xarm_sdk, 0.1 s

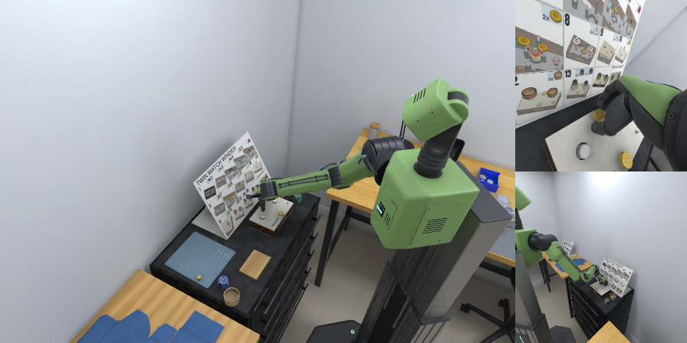R 358 -515 946, 0 -2 -100, -14 -99 2, 35, tips 15 22 125, 24 71 125, 6 72 126, -10 40 66. Base. Camera 614 612 2147, -15 -74 -66, -98 19 2
arm.set_servo_cartesian([357.7, -514.9, 946.4, 179.1, 0.1, -7.9])
arm.set_gripper_position(307)
arm.move_thumb(14.7, 21.8, 124.6)
arm.move_index(23.7, 71.1, 125.1)
arm.move_middle(5.9, 71.7, 125.8)
arm.move_ring(-9.9, 40.3, 66.1)
base.move(0.0, 0.0, 0.0)

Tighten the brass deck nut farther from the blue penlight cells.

arm.set_servo_cartesian([357.7, -514.8, 946.3, 179.2, 0.1, -8.0])
arm.set_gripper_position(219)
arm.move_thumb(14.7, 27.8, 124.6)
arm.move_index(23.7, 67.1, 126.1)
arm.move_middle(5.9, 65.7, 125.8)
arm.move_ring(-9.8, 40.3, 66.2)
